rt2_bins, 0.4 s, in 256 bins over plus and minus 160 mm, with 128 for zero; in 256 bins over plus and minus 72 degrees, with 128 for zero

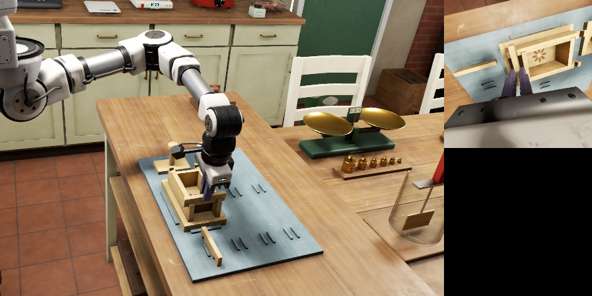R 604 -259 106, 3 20 -98, 11 97 20, 9. Base. Camera 139 -1009 748, 48 72 -50, 87 -49 12

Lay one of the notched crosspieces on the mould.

0 129 131 124 114 131 128 255 128 128 128
